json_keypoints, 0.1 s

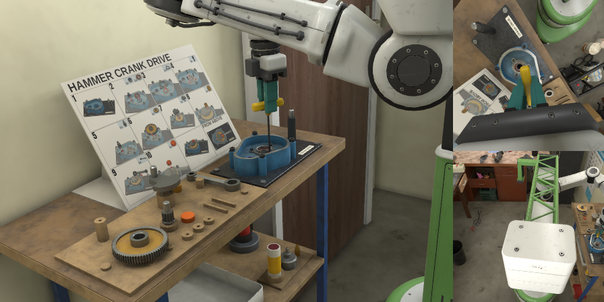R 121 -431 1016, 0 0 -100, 34 94 0, 15. Base. Camera 983 283 1376, -65 -65 -38, -68 73 -7
{"arm": {"points": [120.7, -431.5, 1135.7, 115.2, -447.5, 1015.7, 126.8, -414.8, 1015.8]}, "base": [0.0, 0.0, 0.000]}

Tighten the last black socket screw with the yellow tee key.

{"arm": {"points": [122.0, -431.6, 1132.5, 114.1, -438.2, 1012.5, 128.7, -424.5, 1012.5]}, "base": [0.1, 0.0, 0.000]}
